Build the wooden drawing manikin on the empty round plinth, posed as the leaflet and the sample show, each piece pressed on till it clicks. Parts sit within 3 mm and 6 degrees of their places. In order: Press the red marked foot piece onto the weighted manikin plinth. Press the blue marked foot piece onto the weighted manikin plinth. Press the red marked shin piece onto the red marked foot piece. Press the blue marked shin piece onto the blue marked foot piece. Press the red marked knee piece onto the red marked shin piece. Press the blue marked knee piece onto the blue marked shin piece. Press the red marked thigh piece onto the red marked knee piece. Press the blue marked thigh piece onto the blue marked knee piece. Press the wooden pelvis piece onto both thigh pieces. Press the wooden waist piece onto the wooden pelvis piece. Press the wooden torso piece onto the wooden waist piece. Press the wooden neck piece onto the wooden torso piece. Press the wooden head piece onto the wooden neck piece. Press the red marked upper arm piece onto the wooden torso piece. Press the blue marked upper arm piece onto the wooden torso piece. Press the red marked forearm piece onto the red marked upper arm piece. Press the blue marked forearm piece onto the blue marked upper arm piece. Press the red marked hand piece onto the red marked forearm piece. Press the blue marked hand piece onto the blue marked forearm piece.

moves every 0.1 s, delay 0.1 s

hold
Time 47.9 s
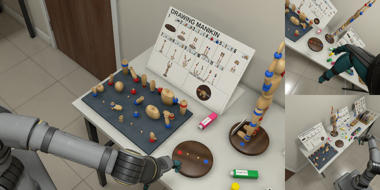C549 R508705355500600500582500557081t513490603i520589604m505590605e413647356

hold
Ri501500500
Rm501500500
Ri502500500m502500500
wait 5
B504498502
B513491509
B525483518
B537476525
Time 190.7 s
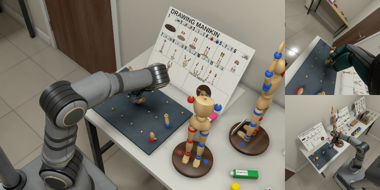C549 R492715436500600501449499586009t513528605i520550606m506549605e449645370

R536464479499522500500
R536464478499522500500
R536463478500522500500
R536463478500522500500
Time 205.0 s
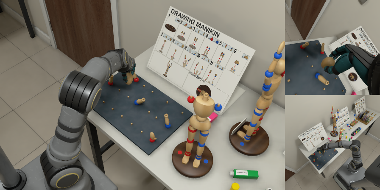C549 R486726471499600501538500592030t513517605i520560605m506560605e457647377

R535458460
R535458460499500500500
R534459460
R533460461
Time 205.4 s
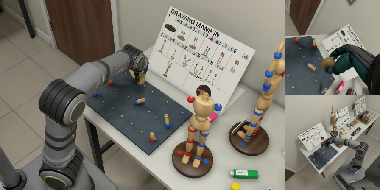C549 R499711456499600500538500592030t513517605i520560605m506560605e443644373

R533458462
R534457461
R534457460
R534458460500500500500
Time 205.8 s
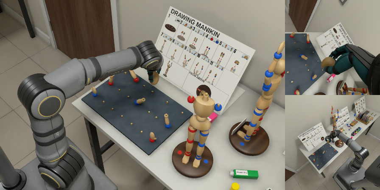C549 R509697445500600500538500593030t513517605i520560605m506560605e438644375

R535458460
R535458460
R534459460
R534459460
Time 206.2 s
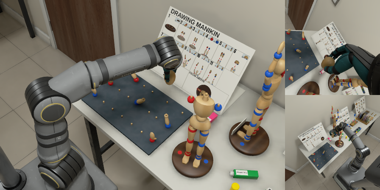C549 R521682430500600500538500593030t513517605i520560605m506560605e445644370

R534459460
R534460461
R535464460
R534472462
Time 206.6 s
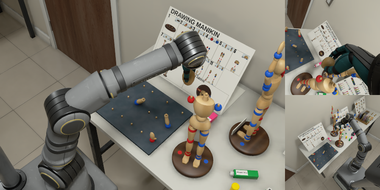C549 R533667415500600500538500593030t513517605i520560605m506560605e460647363

R526489470e530514489
R516505481e513507491
R507509492e501502494
hold
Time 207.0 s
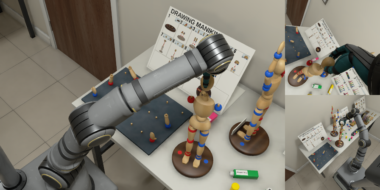C549 R541664405499600500538500592030t513517605i520560605m506560605e467651359

R501501500
hold
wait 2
R500499501e502506501
Re506513502
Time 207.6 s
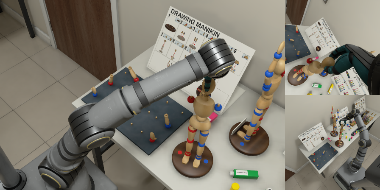C549 R542664405500600500538500592030t513517605i520560605m506560605e467651359

Re510521504
Re513526506
Re515529509
Re516529511
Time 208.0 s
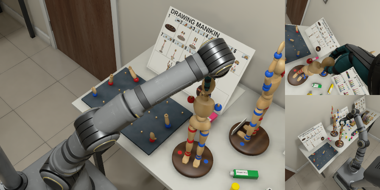C549 R542664405500600500538500592030t513517605i520560605m506560605e472660361

Re515525511
R501501500e511518509
Re505510505
hold
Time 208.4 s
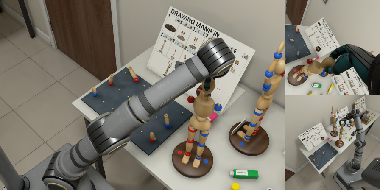C549 R542664405500600500538500592030t513517605i520560605m506560605e476667365

hold
hold
R500501501
R500502502499500501500
R500504502t502511498
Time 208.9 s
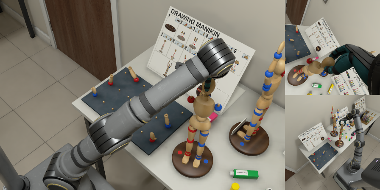C549 R542665405499600500538500592030t513517605i520560605m506560605e476667365

R500505502
R500506501
R500506500t500509498i500496499m499496499
Rt500508498i500497499
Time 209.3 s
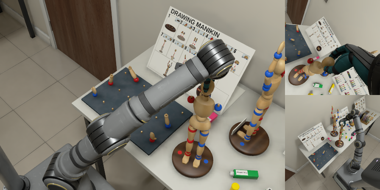C549 R542667405499600499538501592030t514517605i520560605m505560605e474666363

R501502500
Rt500508499
hold
R500500500
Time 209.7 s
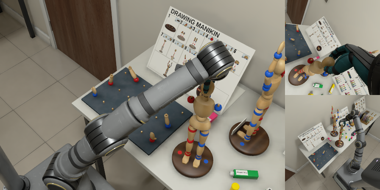C549 R542668406499600499538501592031t514517604i520560605m505560605e474666363

hold
hold
hold
R501500500500500501500t500513498i499494499m501494499
Rt500516496i499492498m500492498
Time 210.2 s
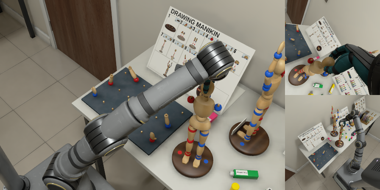C549 R542668405499600499538501592031t514517605i520560605m505560605e474666363

R501502500t500516496
R500504500t500517496i499491498m500490497
R500505500
R500506500t501518495
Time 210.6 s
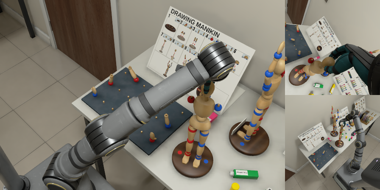C549 R541668405498600500538501592029t513518605i520559605m505560606e473665362

R501508500t501521495i499490498m500489497
R502509500t501523493i498489497m500488496
R502510500t502524493
R502500501500500500500
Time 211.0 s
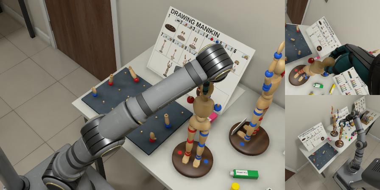C549 R541669405499600500538501592029t513517604i520559605m505559605e472664362

R502500501499500501500m499488496
hold
hold
R501501500500500500500
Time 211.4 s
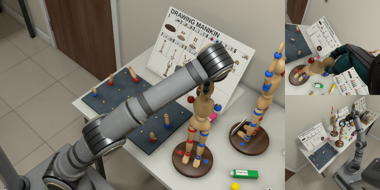C549 R541669405498600499538501592029t513517604i520558605m505559605e473665362

hold
Rt502523493i499490498
R501501500500500501500t501511498i500495499m500494498
Rt500499500i500500499m500499500
Ri500501500m500501500
Rt500499500i500502500m500502500
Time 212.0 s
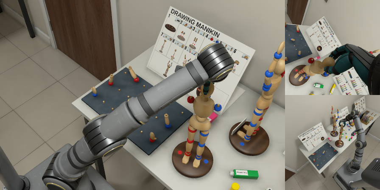C549 R542669405498600500538501592032t513515605i520559604m504560605e473665362

Rt500499500i500502500m500503500
Rt500497500i500503500m500503500
Rt500493500i500508501m500508500
Rt500495500m501506500
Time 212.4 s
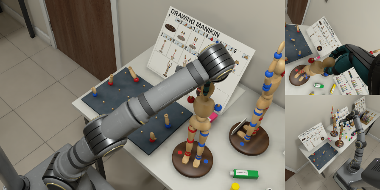C549 R542669405497600500538501592037t513513605i520562605m504563605e473665362

Rt500497500i500505500
hold
hold
hold
R500492501t500501500
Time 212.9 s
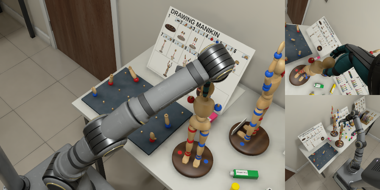C549 R542669405497600500538501592047t512509605i520568605m505568605e473665362

R500481503499500499500t500502500i500499500m500499500
R493480513499500498500t500506500i500495500m500495500
R483489528498501497500
R473501540498501496500t500505500i500495500m500495500
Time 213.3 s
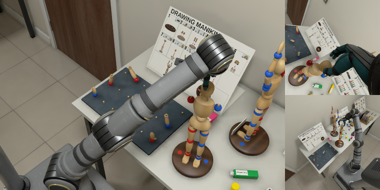C549 R539663410500600498538502592039t513514605i520565605m505565605e476667367

R468515547498501495500t500502500i500499501m500499500
R468527548498501494500t501509499i499496500m500496499
R467534548498502493500t500501500i500499500m500499500
R468536548497502493500t501509498i500495499m500494499
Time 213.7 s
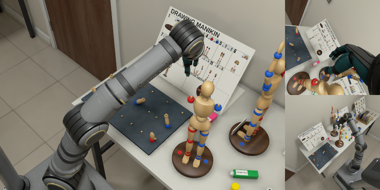C549 R528671427507600495540502592030t513519604i520561605m505561605e457658367

R468536548497502493500t500498500i501500500m500500501
R468535548497501492500i500501500m500501500
R468535547497501492500t499495501
R467534548497501492500i500501500
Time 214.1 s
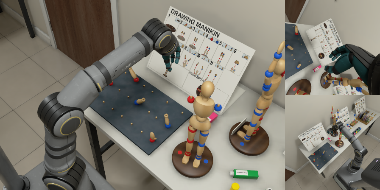C549 R516684444516598490542502591031t513518604i520562605m505561605e445655372

R468535547497502492500
R468534548497502491500
R468534548497501491500
R468534549497501491500
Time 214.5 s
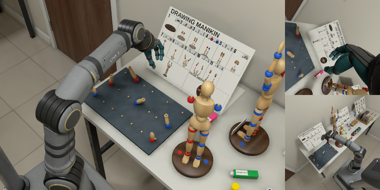C549 R503698463527595485544502590032t513517605i520562605m505562605e448656374

R468534548497501492500
R468535548497502492500
R469534548497502491500
R469535548497501491500
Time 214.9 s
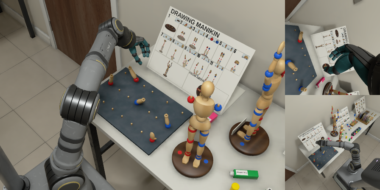C549 R492711481536591480546501589032t513517605i520562605m505562605e459661386

R469534548497501491500e510529553
R469535547497501492500
R469535547497502492500
R470537546497502493500
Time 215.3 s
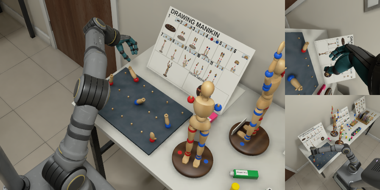C549 R480723499545586475548501588032t513517605i520562605m505562605e460673406

R473540544498501493500
R481545538498501494500
R492550528498501494500
R503549516498501495500
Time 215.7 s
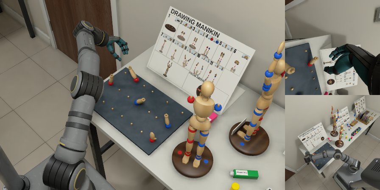C549 R473738511550582472549500587032t513517605i520562605m505562605e452690423

R511540504499500496500
R512526497
R509512496
hold
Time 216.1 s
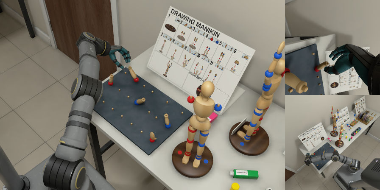C549 R477749512553580471549499587032t513517605i520562605m505562605e452695425

hold
hold
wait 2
R504504499500506497500
R508510497501512494500
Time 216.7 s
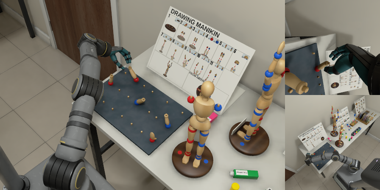C549 R477749512553579470551499586032t513517605i520562605m505562605e452696426

R513518495501514492500
R516522492501513492500
R518524489
R518523488500504498500t500503500i500498500m500498500e512506500
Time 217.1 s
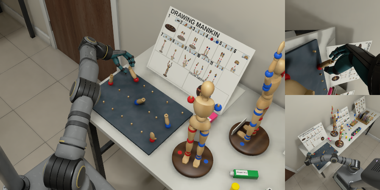C549 R482756510554575463563493577032t513517605i520562605m505562605e449704429

R516519490t500504499i500499500m500499500
R512514492t501507499i499498500m500498500
R506508495t500501500i500501500m500501500
Rt500503500i500498500m500498500
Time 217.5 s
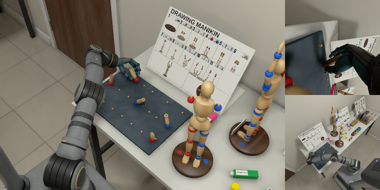C549 R487763506554575462564493576026t513522604i520560605m505560605e453704428

R501500499t500498500
Rt500502500i500499500m500499500
Rt500505499i500498499m500498499
Rt500503500i500496500m500496500
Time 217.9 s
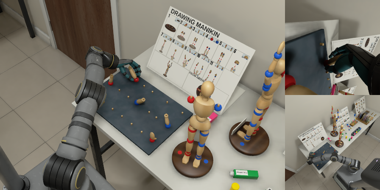C549 R487763506554575462564493576022t513524604i520558605m505558604e453704428

Rt500503500
Rm500497501
Rt500502500i500496500m500496500
Rt500502500i500496500m500495500
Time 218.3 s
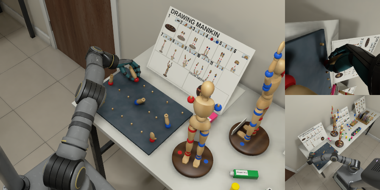C549 R487763506554575462564493576017t513525604i520555605m505554605e453704428

Rt500498500i500496500m500495500
Ri500496500m500495500
Ri500496500m500495500
Ri500496500m500495500
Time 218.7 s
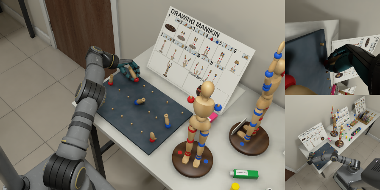C549 R487763506554575462564493576013t513523604i520549605m505548606e453704428

Ri500495500m500499500
Ri500495500
Ri500497500m500499499
Rt500505499i499499499m500496498
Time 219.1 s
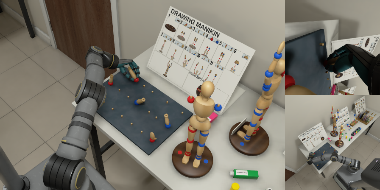C549 R487763506554575462564493576012t513523604i521546606m505548605e453704428

Rm500496499
R501498499
R500489499
R501478497i500498499
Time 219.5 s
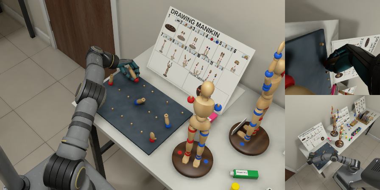C549 R487761506554575462564493576011t513524604i520547605m506547606e453703428

R505463490501499500500
R510454481501498501500
R514452471501497502500
R516454463501497502500t500505499
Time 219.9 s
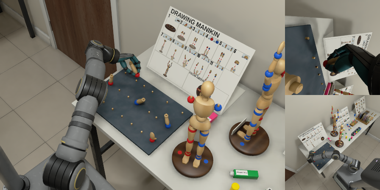C549 R490746499555576464562492578011t513524604i520547605m506547606e457689421

R519457458501496502500t500506499i499498499e515449454
R520458455501496502500e511452450
R522460454501496503500m499496498
R521460454501496503500
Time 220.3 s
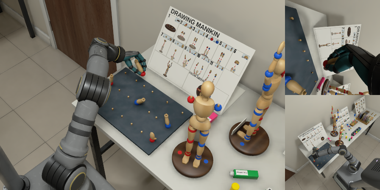C549 R496732485555578468558492581010t513524604i520547605m505547606e461671403

R521461454501495503500
R521461454501495503500
R522461454502495503500
R522461454502495503500
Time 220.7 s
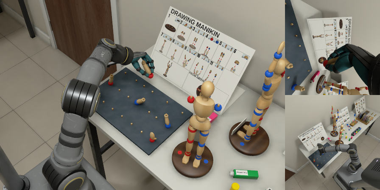C549 R505717466554580475552492585010t513524604i520547605m505547606e453659383

R521461454501495503500
R521461454501495503500
R521461455501495503500
R522460455502494503500
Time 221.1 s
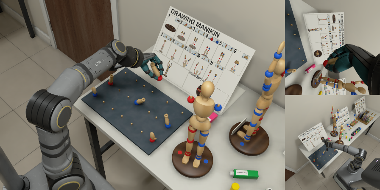C549 R512703450553583480546492588010t513524604i520547605m505547606e436655371

R521460456502494503500
R521461455502494503500
R521462455501495503500
R522462455501495503500
